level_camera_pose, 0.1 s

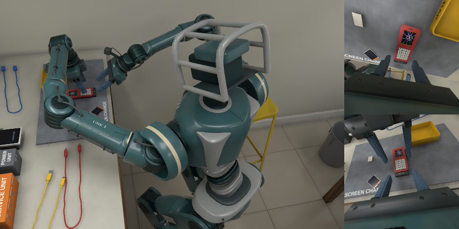R -248 863 912, -75 64 -17, -23 -1 97, 54. L -311 855 891, 21 98 5, -23 0 97, 58. Base. Camera 921, 4 75 66, 100 -6 0
R438716478425564483477499597054 L422714473521598505477500597058 B500500500

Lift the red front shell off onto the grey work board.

R436718477425564483478500597054 L422716473
